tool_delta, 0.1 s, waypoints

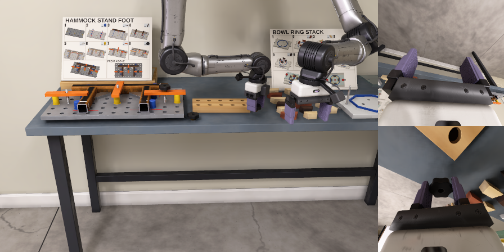R 265 540 1302, 0 100 0, 67 0 74, 44. L 334 414 918, 0 100 0, -98 0 -20, 94. Base. Camera 593, 0 44 90, 100 0 0

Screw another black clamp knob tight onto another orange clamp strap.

R529487440500501500490 L500500500 B500500500
